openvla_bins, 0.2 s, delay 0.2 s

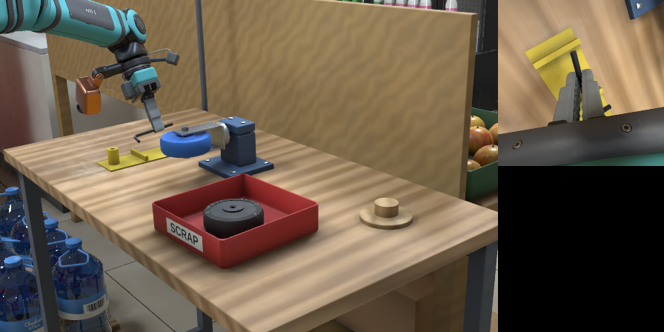R -202 -88 1509, 34 94 0, 34 -12 -93, 5. Camera 481, -4 -94 -34

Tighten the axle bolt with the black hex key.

133 122 109 159 159 123 0
